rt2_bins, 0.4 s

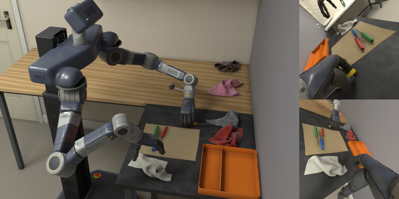R 422 -249 153, 0 0 -100, 71 71 0, 96, tips 15 -12 123, 21 106 124, 4 106 125, -13 107 122, -28 104 102. L 497 202 15, 3 0 -100, -4 100 0, 12, tips 16 -34 124, 21 -62 125, 4 -60 125, -12 -57 121, -28 -58 109. Base. Camera 761 -1295 1129, -25 81 -54, 96 29 -1

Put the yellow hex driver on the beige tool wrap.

0 128 128 128 128 128 128 0 128 128 128 128 128 128 128 128 128 128 128 128 128 128 128 127 127 142 128 128 128 253 128 128 128 128 128 128 128 128 128 128 128 128 128 128 128 128 128 128
